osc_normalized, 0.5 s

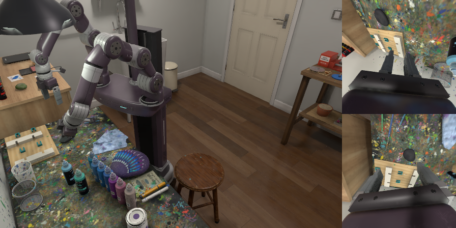R 331 -241 224, 0 0 -100, 0 100 0, 94. L 462 -17 168, 10 -64 -77, 63 63 -45, 30. Base. Camera 905 825 829, -71 -43 -56, -52 85 0

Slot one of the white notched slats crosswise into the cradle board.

[0.008, -0.001, -0.003, 0.000, 0.004, 0.000, -1.00, 0.008, -0.001, -0.004, 0.000, 0.004, 0.000, 0.36, 0.774, -0.047, -0.113]
